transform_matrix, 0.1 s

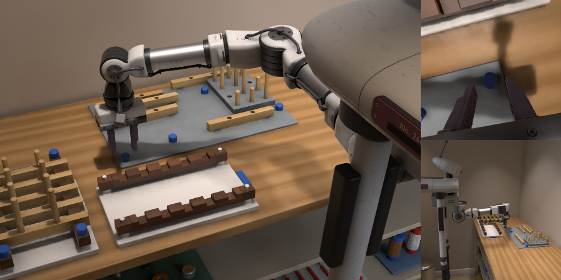R 752 337 46, 1 0 -100, 2 100 0, 40. Base. Camera -380 593 855, 76 -32 -57, -39 -92 0
matrix: -1.000 0.016 0.008 0.752 0.016 1.000 0.003 0.337 -0.008 0.003 -1.000 0.046; gripper: 0.040
base: 0.000 0.000 0.000

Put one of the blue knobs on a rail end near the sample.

matrix: -1.000 0.016 0.010 0.752 0.016 1.000 0.002 0.337 -0.010 0.003 -1.000 0.042
